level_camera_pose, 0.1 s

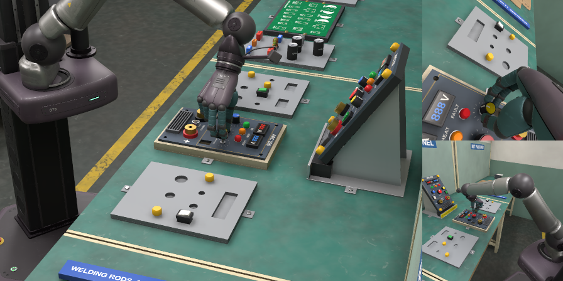R 31 811 1407, 1 100 2, -45 2 -89, 15, tips 16 31 124, 24 61 125, 6 61 125, -10 43 56, -22 42 51. Base. Camera 870, 0 51 86, 100 0 0
R508703602501600502455502411015t500500500i500500500m500500500r500500500l500500500 B500500500

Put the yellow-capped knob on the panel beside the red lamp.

R508704602502600503454503411000t501507498i499496499m500497499
